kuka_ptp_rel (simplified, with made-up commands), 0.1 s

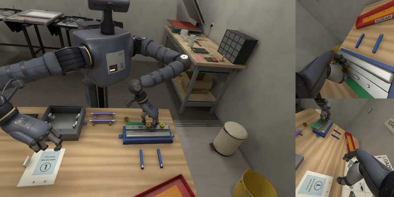R joints 122 116 -99 118 107 -82 -32, 326 -463 200, 0 0 -100, 80 60 1, 62, tips 15 8 125, 24 86 125, 6 86 125, -10 40 66, -22 39 60. L joints 90 6 -105 113 55 -98 126, 432 -36 67, 0 0 -100, -96 -30 0, 20, tips 16 -30 124, 24 -64 125, 6 -65 125, -10 -40 61, -21 -39 56. Torso joints 699. Base. Camera 733 -495 670, -46 64 -61, 74 66 13

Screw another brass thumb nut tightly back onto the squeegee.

R: PTP_REL {A1 0.12, A2 -0.62, A3 1.00, A4 -0.40, A5 0.51, A6 -0.88, A7 0.52}
R: GRIP(62.8)
L: PTP_REL {A1 2.19, A2 3.83, A3 -0.94, A4 2.39, A5 -1.53, A6 8.83, A7 -10.20}
L: GRIP(4.5)
L: SET_little({little_x -0.4, little_y 0.0, little_z -1.0})
SET_torso({t1 -7.3})
